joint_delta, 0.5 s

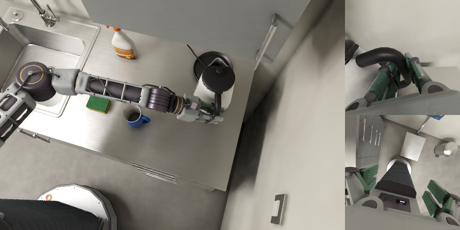R joints 137 24 -91 103 -44 97 -98, 352 24 1393, 0 0 -100, 0 -100 0, 112. L joints 38 81 -44 79 69 -21 22, 702 714 1095, 87 17 -46, 23 -97 7, 24. Torso joints 430. Camera 688 384 2035, -14 29 -95, 95 30 -5

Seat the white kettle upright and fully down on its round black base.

R500500500501500499501500 L468474515567295479660476
